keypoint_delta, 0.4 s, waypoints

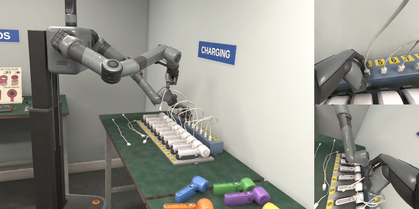R 78 329 1619, -8 100 -1, 22 3 98, 0, tips 17 39 108, 24 50 109, 6 45 63, -14 43 56. L 205 557 1726, 23 90 -38, -83 -2 -56, 0, tips 17 -34 107, 24 -53 109, 6 -45 63, -14 -42 56. Base. Camera 627, 1 25 97, 100 -5 0

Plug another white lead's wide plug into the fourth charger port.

R501500500499500495501501504t503517490i499484488m500500500r500498502 L500514498498501502498501502t503485492i499514490m500500500r500500500 B500500500
